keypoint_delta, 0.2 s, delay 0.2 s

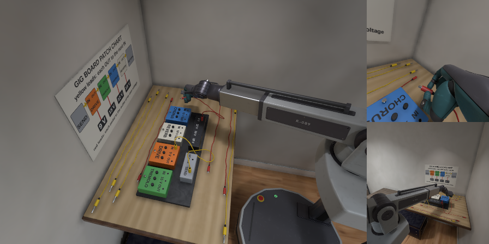R -4 774 919, -32 94 12, -11 -16 98, 0, tips 18 37 103, 19 59 104, 7 33 71, -8 29 64, -17 31 57. Base. Camera 902, -1 72 69, 100 1 0

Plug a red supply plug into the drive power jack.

R488440420511502510506499509t501509495i502491495m500500499r500500499l501500501 B500500500
